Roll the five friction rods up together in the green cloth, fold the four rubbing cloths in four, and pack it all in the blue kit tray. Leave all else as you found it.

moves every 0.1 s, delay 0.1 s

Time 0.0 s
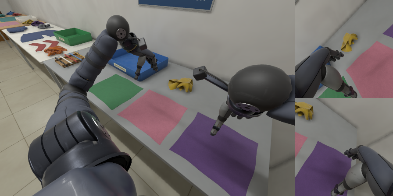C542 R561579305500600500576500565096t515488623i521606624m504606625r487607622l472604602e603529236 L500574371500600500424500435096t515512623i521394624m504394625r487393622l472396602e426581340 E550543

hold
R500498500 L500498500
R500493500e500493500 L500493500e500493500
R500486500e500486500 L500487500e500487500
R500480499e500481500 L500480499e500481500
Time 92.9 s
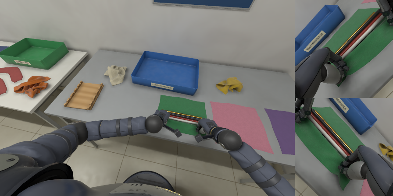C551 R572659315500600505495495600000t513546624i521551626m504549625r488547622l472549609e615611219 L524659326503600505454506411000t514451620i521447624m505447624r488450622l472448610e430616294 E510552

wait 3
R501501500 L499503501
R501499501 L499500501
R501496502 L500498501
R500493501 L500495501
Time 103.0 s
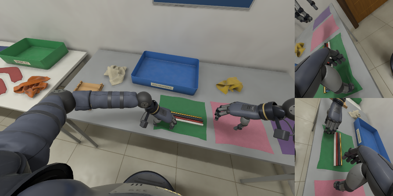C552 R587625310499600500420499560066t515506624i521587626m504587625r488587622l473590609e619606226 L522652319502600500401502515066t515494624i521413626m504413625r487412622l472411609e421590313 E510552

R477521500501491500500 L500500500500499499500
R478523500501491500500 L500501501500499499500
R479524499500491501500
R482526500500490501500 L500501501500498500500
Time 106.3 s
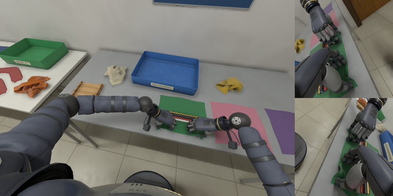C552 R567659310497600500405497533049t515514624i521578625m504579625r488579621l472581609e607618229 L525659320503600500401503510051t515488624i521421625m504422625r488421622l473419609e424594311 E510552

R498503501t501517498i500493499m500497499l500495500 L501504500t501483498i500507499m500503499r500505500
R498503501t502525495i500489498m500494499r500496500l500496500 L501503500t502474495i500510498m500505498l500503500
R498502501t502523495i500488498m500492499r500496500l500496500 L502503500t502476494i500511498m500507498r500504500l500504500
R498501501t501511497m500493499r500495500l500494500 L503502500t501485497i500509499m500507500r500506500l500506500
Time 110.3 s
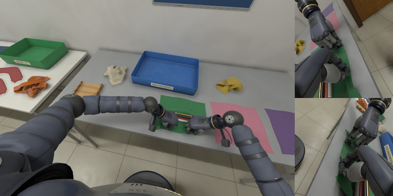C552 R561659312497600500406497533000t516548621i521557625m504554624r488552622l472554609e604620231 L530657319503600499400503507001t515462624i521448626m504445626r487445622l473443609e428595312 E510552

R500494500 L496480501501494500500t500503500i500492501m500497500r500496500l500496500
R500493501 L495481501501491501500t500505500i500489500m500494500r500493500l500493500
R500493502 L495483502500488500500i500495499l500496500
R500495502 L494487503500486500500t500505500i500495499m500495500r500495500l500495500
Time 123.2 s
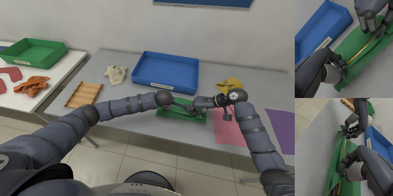C552 R567645334497600502409497541000t516548621i521557625m504554624r488552622l472553609e603615251 L529646340497600492459491409000t515453621i521443625m504444624r488448622l472446609e441605307 E510552

hold
hold
hold
hold
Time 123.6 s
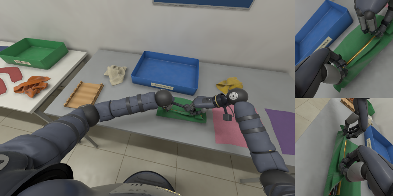C552 R567645334497600502409497541000t516548621i521557625m504554624r488552622l472553609e604615251 L529646340497600492459491409000t515453621i521443625m504444624r488448622l472446609e441605307 E510552

hold
hold
hold
R500501502499501501500 L500501502499500501500
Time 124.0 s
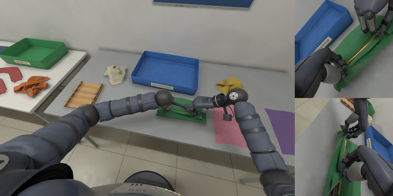C552 R567646334497600502409497541000t516548621i521557625m504554624r488552622l472553609e604615251 L529646340497600492459491409000t515453621i521443625m504444624r488448622l472446609e441605307 E510552

R501503505497502501500 L501502506497500502500
R502504507496503502500 L502503509495501503500
R503505509495504503500 L502504510493501504500
R503506509495505502500 L502505510493501504500
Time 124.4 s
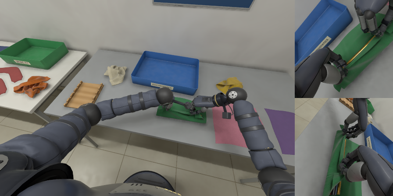C552 R567647336495600497410496544000t516548621i521557625m504554624r488552622l472553609e602615254 L529648343493599487459485410000t515453621i521443625m504444624r488448622l472446609e445604309 E510552

R503507508494505501500 L502506510493501503500
R503507508494505501500 L502506509494501503500
R503507507494504501500 L502507508494501503500
R503506506496503501500 L501506506495501502500
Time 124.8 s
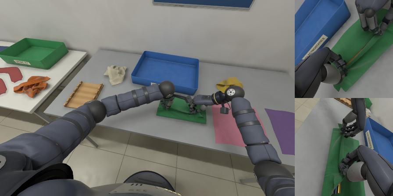C552 R569650340492599489414499551000t516548621i521557625m504554624r488552622l472553609e600614259 L530650347488596476459474413000t515453621i521443625m504444624r488448622l472446609e450601310 E510552

R502504504497502501500 L501503503497501501500
L500501501
hold
hold
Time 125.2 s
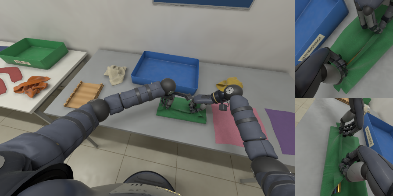C552 R569651341490598485415500553000t516548621i521557625m504554624r488552622l472553609e600613260 L530652348486595473458469415000t515453621i521443625m504444624r488448622l472446609e451601310 E510552

L500500500
R500501500
hold
hold
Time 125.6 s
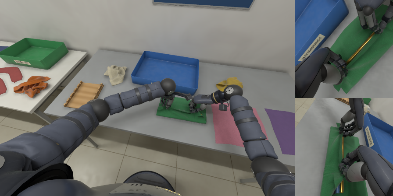C552 R569651341491598485415500553000t516548621i521557625m504554624r488552622l472553609e600614260 L530652348486595473458469414000t515453621i521443625m504444624r488448622l472446609e451601310 E510552

hold
hold
R501500500 Lt502491497i499510497m500503499
R502500500t501507497i500490496m500499500r500503500l500503501 L500500501t502492497i499509497
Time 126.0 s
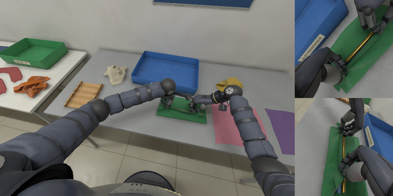C552 R569652341491598485415500553000t516548621i521557625m504554624r488552622l472553609e600614260 L530652348486595473458470414000t515453621i521443625m504444624r488448622l472446609e451601310 E510552

R503499499t500494502i500498499m500504501r500507500l500507500 L500500502t501497499i499507498m500502499r500498500l500498500
R503499499t499486504i500503500m500507502r500508500l501507500 L500499502t500507502i499501499m500498500r500494500l500494500
R503500500t499482503i500506500m500509501r500509500l500506500 L500499501t500513503i500497500m500496500r500492500l500493500
R503500500t500488502i500505500m500504500r500504500l500505500 L500499501t500513503i500496500m500495501r500493500l500493500
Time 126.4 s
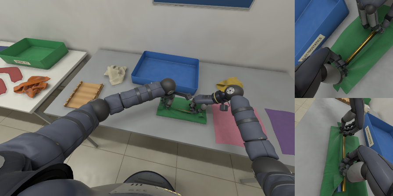C552 R570651341491598485415500553005t515539624i521559625m504559625r488559622l473560609e600613260 L531652348486595473458470414000t515457622i521443625m504443625r488444622l472442609e452601311 E510552

R502500500t500492500i500506500m500505500r500506500l500508500 L500500501t500511502i500494501m500495501r500494500l500494500
R502500499l500506500 L500500501i500496500r500496500l500495500
R503500499t500495500i500505500m500506500r500506500l500507500 L500500501t500504500i500496500m500496500r500496500l500496500
R503500500l500504500 L500499501
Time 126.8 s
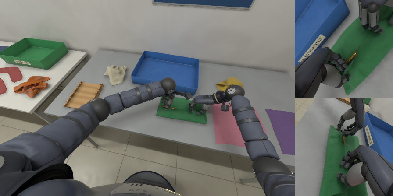C552 R571652341491598485415500553022t515528624i521566625m504565625r488566622l473568609e601613260 L531652349486595473458469414018t515470625i521437625m504437626r488437622l472434609e452600311 E510552

R503500500t500495500i500505500m500505500r500505500l500505500 L500499501t500503500i500496500m500496500r500496500l500496500
L500500502t500503500m500497500
R502500499t500494500i500506500m500505500r500505500l500505500 Lt500504500i500496500m500496500r500496500l500496500
R502500499i500504500r500504500l500504500 L501499501
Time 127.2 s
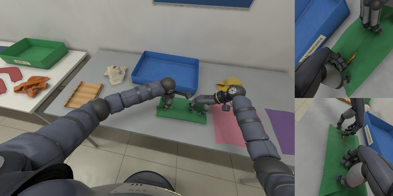C552 R572652341491598485415500553033t515523624i521571625m504571625r488571622l472573609e601613260 L531652350486595473458469414025t515473624i521433625m504433625r487432622l472430609e452600311 E510552

R502499500
Rt500499500 L500500500
R500500500
hold
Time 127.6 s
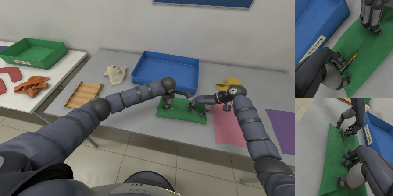C552 R573651341491598485415500553040t515519624i521574625m504574625r488575622l472577609e601613260 L531651350486595473458470414030t515475624i521431625m504430625r487430622l472428609e452600311 E510552

hold
hold
R500490500501502499500t500499500i500501500m500502500r500502500l500502500 L498490501502501499500t500502500i500498500m500499500r500499500l500498500
R500481500502504498500t500496500i500504500m500505500r500504500l500505500 L496481503504503498500t500504500i500497500m500497500r500497500l500496500
R499479499503508498500i500504500r500504500 L492477506506507496500i500497500m500497500r500497500e481492506
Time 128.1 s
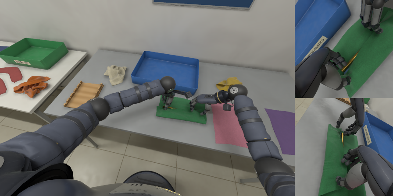C552 R573648341492599487417500555043t515518624i521576625m504576625r488577622l472579609e602612259 L530647350487596476456473414033t515477624i521429625m504429625r487429622l472426609e450599311 E510552

R497482498503512498500t500496500i500504500m500503500r500503500l500503500 L487480508507510494500t500503500i500497500m500497500r500497500l500497500
R496486498502515498500t500496500i500504500m500503500r500504500l500503500e499507487 L482484509507513493500t500503500i500497500m500497500r500497500
R494491498501516498500t500496500m500503500l500503500 L479488509507515493500t500503500i500497500m500497500r500497500l501497500
R492494499502517498500t500495500i500505500m500505500r500505500l500504500 L477490510507515493500t500503500m500497500r500497500
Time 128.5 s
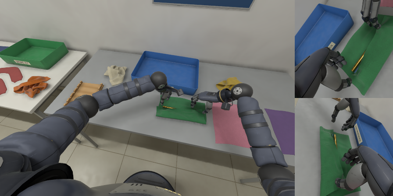C552 R572642340492599492430500571053t515513624i521581625m504581625r488581622l472584609e602615254 L523640355493599489439487422041t515481624i521425625m504425625r487425622l472423609e437597312 E510552

R491495498502517498500i500503500m500503500r500503500 L477492510507514493500t500503500i500497500m500497500r500497500l500497500
R490496498501517498500t501495500i500505500m500505500r500505500l500505500 L476494509507514493500
R490498498501516498500i500503500m500503500r500503500l500503500 L476496508506515494500t501503500i500497500m500497500r500497500l500497500
R490499499502516498500t500495500i500505500m500505500r500505500l500504499 L477497508506514493500
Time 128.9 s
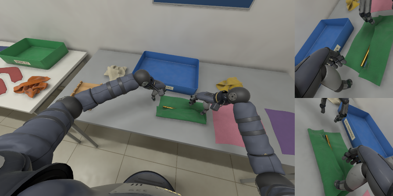C552 R568640340494600496450500587063t515508624i521586625m504586625r487587622l472590609e600618249 L513638359501600500422501437047t515484624i521422625m504422626r487422622l472420609e422596309 E510552

R490500499501517498500t500497500i500503500r500503500 L480499508506514493500t500503500i500497500m500497500r500497500l500497500
R490500499500517498500t500495500i500505500m500505500r500505500l500504499 L481500507505513493500t500502500
R489500499500517498500i500503500r500503500 L482501507503513493500t500503500i500498500m500498500r500498500l500498500
R489502500501517498500t500495500i500504500m500504500r500504500l500504498 L483503507502513493500t500502500
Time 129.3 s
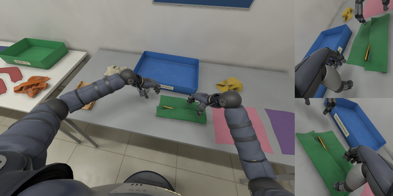C552 R564640339496600498474500597074t515502624i521591625m504591625r487592622l472593608e594622247 L505637363513599506412514454053t515487624i521419625m504419626r487419622l472417609e412595306 E510552

R489503500500517498500i500503500m500503500r500503500l500503499 L484504507502512493500t500502500i500498500m500498500r500498500l500498500
R489503501500518498500t500496500i500504500m500504500r500504500l500503499 L484505506502512493500
R488504501500518498500t500497500i500504500m500504500r500504500l500503499 L484505505503512493500t500502500i500498500m500498500r500498500l500498500
R487505501500517498500t500496500i500504500m500504500r500504500l500503499 L486507505503513492500
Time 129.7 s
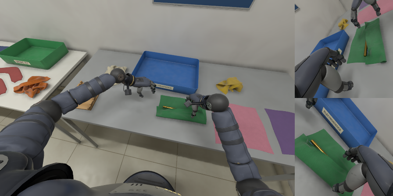C552 R559641340498600500501500600083t515497624i521596625m504596625r487596622l472597606e585626247 L499639365524597506407525472057t515489624i521417625m504417625r487417622l472414609e408595303 E510552

R488505501500516498500t500497500i500503500m500503500r500503500 L487508505503512493500t500502500i500498500r500498500
R491505501500513499500l500502499 L491507503502509495500i500499500m500499500r500499500
R494504501501508499500 L495504501501506496500
R497502500501504499500 L498502500501504498500
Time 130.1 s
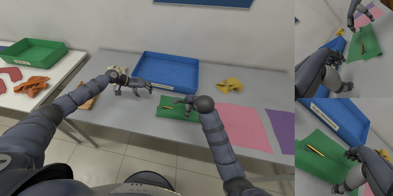C552 R555643340500600500520500598089t515494624i521599625m504599625r487599622l472599605e578629248 L495642367533594505407534485060t515491624i521416625m504416625r487415622l472413609e409599301 E510552

hold
L500500500500500500500
hold
Rt500499500i500501500m500501500r500501500
R499504501
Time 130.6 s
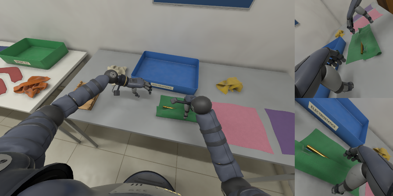C552 R554644340501600501522499598090t515494624i521600625m504599625r487599622l472599605e577629248 L495642367534594505407534487060t515491624i521416625m504416625r487415622l472413609e409599301 E510552

R498509503500499500500t500499500m500502500r500502500l500502499
R497513504
R497515504500499500500t500499500i500501500
R498517503
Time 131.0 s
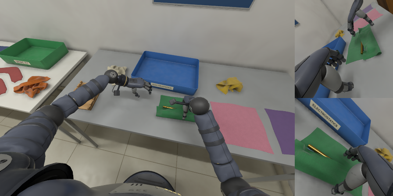C552 R553649342501600500520499598093t515493624i521601625m504601625r487601622l472601604e576629247 L495642367534594505407534487060t515491624i521416625m504416625r487415622l472413609e409599301 E510552

R499518501501499500500
R500518500
R501517500
R501513501
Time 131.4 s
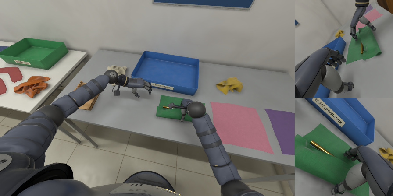C552 R553656342501600501520499598094t515492624i521601625m504601625r487601622l472601604e576630245 L495642367534594505407534487060t515491624i521416625m504416625r487415622l472413609e409599301 E510552

R500508501
R500504500
hold
hold
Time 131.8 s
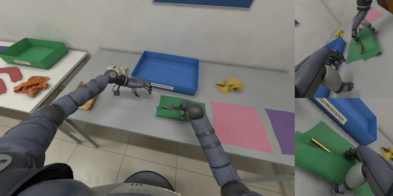C552 R553659342500600501520499598094t515492624i521601625m504601625r487601622l472601604e576630244 L495642367534594505407534487060t515491624i521416625m504416625r487415622l472413609e409599301 E510552

hold
R500500499t500504501i500498501m500499500r500499500l500499501
Rt500509502i499495501m500498500r500497500l500497501
R499499498t500504501i500498500m500499500l500498501
R499499498t500509501i500496500m500497500r500496500l500498501
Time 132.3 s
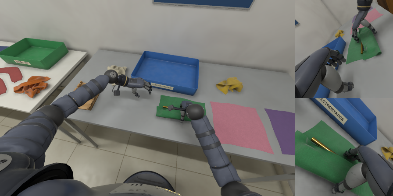C552 R553659342500600501520499598085t515498626i521598626m504600625r487599622l472598605e576630244 L495642367534594505407534487060t515491624i521416625m504416625r487415622l472413609e409599301 E510552

Rt500499499i500500499m501500500
R500500499t500503500i500498500m500497500r500497500l500497501
R500500498t500496498m500496500l500501500
Rt500499500m500499500r500496500l500497501
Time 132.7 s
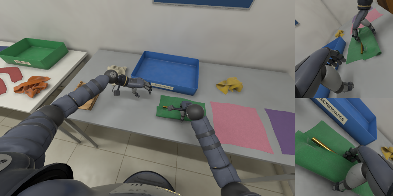C552 R553659341500600501520499598081t515501625i521596626m504597625r487596622l472596606e576630243 L495642367534594505407534487060t515491624i521416625m504416625r487415622l472413609e409599301 E510552

R500500498t500509500i500494500m500497500r500496500l501496502
Rt500503500i500497500m500495500r500496500l501497501
R499500499i500498499l500498501
R499500498t500501500i500499500m500498500r500497500l500496501
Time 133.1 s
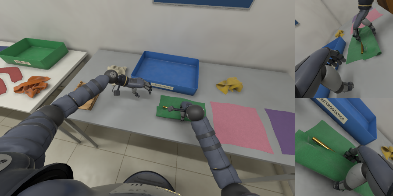C552 R553659341501600501520499598072t515505625i521592626m504592625r487591622l473592608e576630243 L495642367534594505407534487060t515491624i521416625m504416625r487415622l472413609e409599301 E510552

Rt501514500i500493500m500497500r500497500
R500499498t501517500i500491501m500496500r500497500l500498501
Rt501521498i500488500m500493500r500497500l500498500
R500500498t501521496i499486499m500491499r500495500l500495500
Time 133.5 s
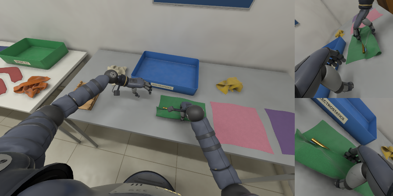C552 R553658340500600501520499598061t515513625i521588626m504589625r487588622l472590609e576630242 L495642367534594505407534487060t515491624i521416625m504416625r487415622l472413609e409599301 E510552

Rt501515497i500488499m500493499r500495500l500495500
R500501498t500509498i500489499m500492500r500493500l499496500
R500502498t500504499i500492499m500495500r500496500l500497500
Rt500496501i500496500m500497501
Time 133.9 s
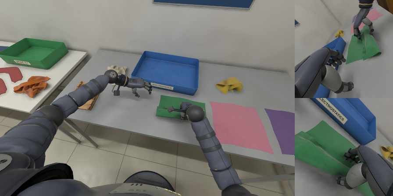C552 R553658340501600502520498598043t515523623i521581625m504581625r487580622l472583609e576631242 L495642367534594505407534487060t515491624i521416625m504416625r487415622l472413609e410599301 E510552

R499504498t500491501i500501500m500500501r500501500l500501500
R499504497t500493501i500499500m500498500r500499500l500499500
R499503497t500496500i500498500
R500500498t500501500i500499500m500499500r500496500l500496500
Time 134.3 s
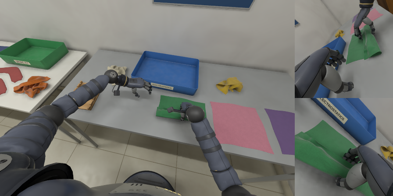C552 R552658339501600501520498598049t515515624i521580625m504580625r488580622l472582609e576631241 L495642367534594505407534487060t515491624i521416625m504416625r487415622l472413609e409599301 E510552

R500500498t500511499i500495500m500497500r500495500l500495500
R500500498t501521496i500491499m500495499
R500500498t501516497i500493499m500496499r500497499
R500501498t500509499i500496500r500498499l500499500
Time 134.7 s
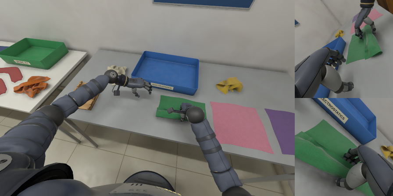C552 R552658338501600502519498598047t515518624i521579625m504580625r487577622l472577609e576631241 L495642367534594505407534487060t515491624i521416625m504416625r487415622l472413609e410599301 E510552

Rt500507499m500497499
R500501498r500499500
hold
hold
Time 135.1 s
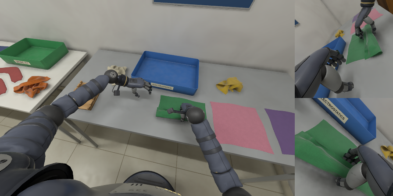C552 R552658337501600502519498598047t515518624i521580626m504580625r487577621l472576609e576631240 L495642367534594505407534487060t515491624i521416625m504416625r487415622l472413609e410599301 E510552

Rm500497500
hold
hold
R500503500499499501500
R500504500
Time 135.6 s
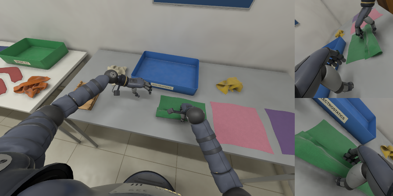C552 R552658338500600501519499598047t515517624i521580626m504580625r487577622l472576609e576631240 L495642367534594505407534487060t515491624i521416625m504416625r487415622l472413609e410599301 E510552

R500503499500500500500
R499502498502500500500
R499502498503500500500
R500502498503500500500
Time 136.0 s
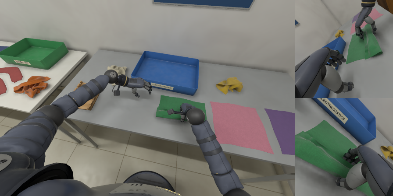C552 R552658337500600504519496598047t515517624i521580626m504580625r487577622l472576609e577631238 L495642367534594505407534487060t515491624i521416625m504416625r487415622l472413609e409599301 E510552

R500501499503500499500
R499501499504500499500
R499501498504500499500
R500500498504500500500
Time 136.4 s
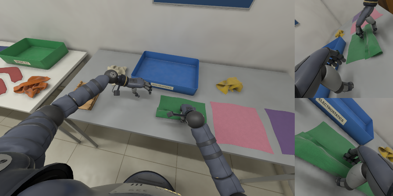C552 R552658337502600510519490598047t515518624i521580626m504580626r487577622l472576609e577632236 L495642367534594505407534487060t515491624i521416625m504416625r487415622l472413609e410599301 E510552

R500500499504500500500
R500500499504500499500
R499500498503500499500r500499500l500499500
R499500498503500499500
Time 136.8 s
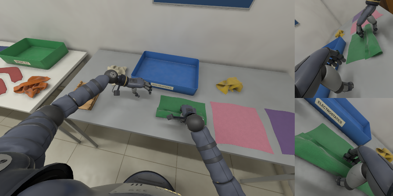C552 R552658337502599515519485597044t515520624i521579626m504579625r487576622l472576609e577632233 L495642367534594505407534487060t515491624i521416625m504416625r487415622l472413609e410599301 E510552

R500500498504500499500m500497499
R500500498504500499500t500506499i500496499r500499500
R500500499502500500500t500506500m500497500l500499500
R500500500i500497500
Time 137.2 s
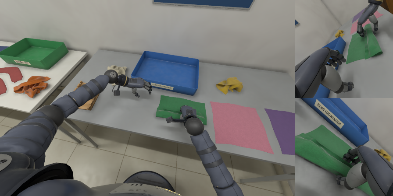C552 R552658336504598520519480596040t515522624i521576625m504579625r487575622l472575609e577632230 L495642367534594505407534487060t515491624i521416625m504416625r487415622l472413609e410599301 E510552

Rm500496500r500499500
Rt500505499i500497500m500495499l500498500
Rt500506499i500496500
Rr500499500
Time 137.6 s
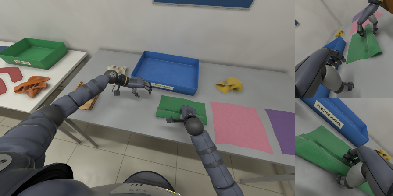C552 R552657336503598520519480596039t515522624i521575625m504578625r487574622l472573609e577632230 L495642367534594505407534487060t515491624i521416625m504416625r487415622l472413609e410599301 E510552

R500501500
Rt501506499m500496500l501499500
Rt501507499i500495499m500497500r500499500
Rt501509499i500494499m500497500l500498500
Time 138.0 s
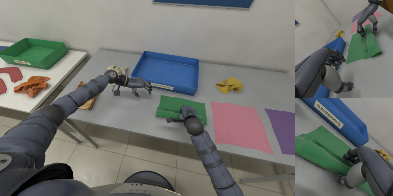C552 R552657336503598520519480596035t515524624i521575626m504573625r488573621l473572609e577632230 L495642367534594505407534487060t515491624i521416625m504416625r487415622l472413609e410599301 E510552

Rt501510498i500493499r500499500
Rt501510498i499494499m500497500r500499500l500498500
Rt500505499i500497500l500498500
Rt500502500i500498500
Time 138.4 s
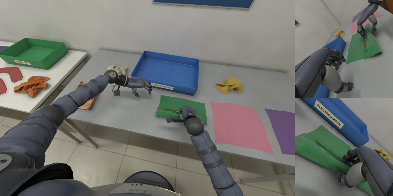C552 R552657336503598520519480596027t516530623i521570625m504573625r488572621l472570609e577632230 L495642367534594505407534487060t515491624i521416625m504416625r487415622l472413609e410599301 E510552

Rt500502500i500497500l500498500
Rt500503499m500496499r500499500
Rt500504499
Rt500503499
